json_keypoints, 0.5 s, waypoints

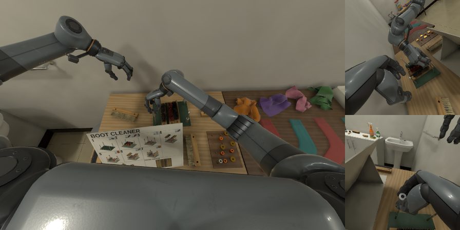R 453 137 190, -43 6 -90, 13 99 0, 11, tips 17 31 123, 24 57 125, 6 60 124, -14 43 56. L 543 281 340, 0 0 -100, -18 98 0, 44, tips 17 -16 123, 26 -77 125, 6 -77 124, -13 -40 66. Base. Head 4 60. Camera 117 5 741, 50 3 -87, 7 -100 0
{"right": {"points": [504.5, 130.7, 297.8, 451.0, 122.2, 189.6, 454.8, 152.6, 189.7], "thumb": [16.9, 31.1, 123.4], "index": [24.4, 56.7, 125.0], "middle": [5.6, 59.8, 124.2], "ring": [-13.6, 42.8, 56.1]}, "left": {"points": [542.9, 280.7, 460.5, 536.9, 312.7, 340.6, 548.7, 249.6, 340.3], "thumb": [16.9, -16.2, 123.3], "index": [26.3, -76.9, 124.6], "middle": [5.6, -76.8, 124.4], "ring": [-13.1, -39.8, 66.2]}, "base": [0.0, 0.0, 0.000], "head": [0.070, 1.048]}

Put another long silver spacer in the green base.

{"right": {"points": [505.0, 130.1, 227.7, 452.2, 126.9, 119.5, 454.7, 146.8, 119.5], "thumb": [19.6, 47.7, 118.4], "index": [23.4, 46.6, 121.8], "middle": [5.6, 52.9, 121.4], "ring": [-13.4, 42.4, 56.1]}, "left": {"points": [542.9, 280.6, 460.4, 536.9, 312.6, 340.6, 548.7, 249.5, 340.3], "thumb": [17.0, -16.3, 123.3], "index": [26.4, -76.5, 124.6], "middle": [5.6, -76.9, 124.3], "ring": [-13.2, -40.2, 65.9]}}
